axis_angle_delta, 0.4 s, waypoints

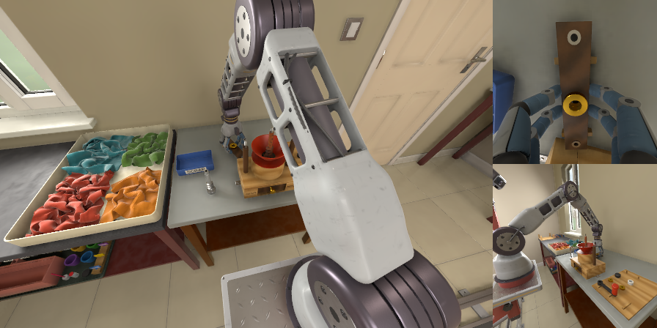R 930 107 33, 0 0 -100, 38 -93 0, 36, tips 18 -25 146, 18 27 146, -18 26 146, -18 -25 146. Camera 304 174 583, 67 -14 -73, -21 -98 0

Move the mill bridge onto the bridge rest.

position: 0.0 0.0 -1.2; gripper: 2.1; thumb: 0.0 2.4 -1.0; index: 0.0 -3.4 -1.4; middle: 0.0 -3.4 -1.4; ring: 0.0 3.1 -1.3
